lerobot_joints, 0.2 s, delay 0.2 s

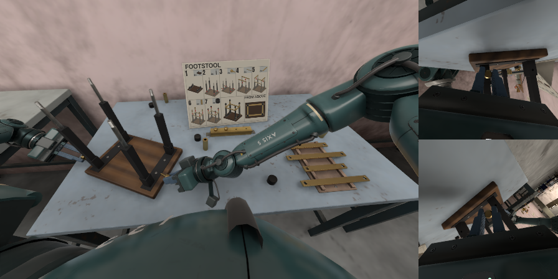R joints 103 2 -128 112 -17 -14 -34, 307 175 77, 0 82 -57, -87 28 41, 16. L joints 72 76 -108 41 159 -102 26, 344 542 57, 5 -84 -55, 94 -14 31, 16. Torso joints 276. Base. Head 10 46. Camera 109 14 485, 68 12 -72, 17 -98 0
{"right_j1.pos": 103.2, "right_j2.pos": 1.6, "right_j3.pos": -128.4, "right_j4.pos": 112.4, "right_j5.pos": -17.3, "right_j6.pos": -14.0, "right_j7.pos": -34.2, "right_grip.pos": 15, "left_j1.pos": 72.0, "left_j2.pos": 76.0, "left_j3.pos": -108.4, "left_j4.pos": 41.0, "left_j5.pos": 159.1, "left_j6.pos": -102.0, "left_j7.pos": 25.9, "left_grip.pos": 15, "t1.pos": 275.5, "forward.pos": 0.0, "left.pos": 0.0, "turn_left.pos": 0.0, "pan.pos": 10.1, "tilt.pos": 45.9}

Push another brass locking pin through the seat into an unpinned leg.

{"right_j1.pos": 97.5, "right_j2.pos": -1.6, "right_j3.pos": -128.0, "right_j4.pos": 108.1, "right_j5.pos": -24.4, "right_j6.pos": -13.7, "right_j7.pos": -39.5, "right_grip.pos": 0, "left_j1.pos": 72.0, "left_j2.pos": 76.0, "left_j3.pos": -108.4, "left_j4.pos": 41.1, "left_j5.pos": 159.1, "left_j6.pos": -102.0, "left_j7.pos": 26.0, "left_grip.pos": 0, "t1.pos": 275.6, "forward.pos": 0.0, "left.pos": 0.1, "turn_left.pos": 0.0, "pan.pos": 10.0, "tilt.pos": 46.0}
